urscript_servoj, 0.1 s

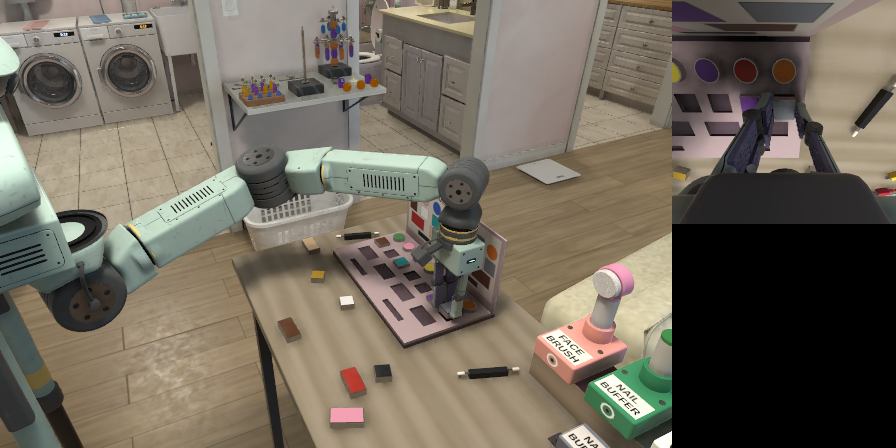R joints -6 104 90 68 77 95 130, 772 -299 888, 0 0 -100, -22 -97 0, 27. Torso joints 588. Base. Camera 202 -755 1492, 49 70 -52, 81 -59 -3
servoj([-0.1083, 1.8178, 1.5733, 1.1877, 1.3366, 1.6604, 2.2759])
rq_move(198)
set_torso([0.588])
set_base([0.000, 0.000, 0.0000])

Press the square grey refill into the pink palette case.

servoj([-0.1095, 1.8177, 1.5731, 1.1896, 1.3364, 1.6601, 2.2753])
rq_move(225)
set_base([0.000, 0.000, -0.0001])
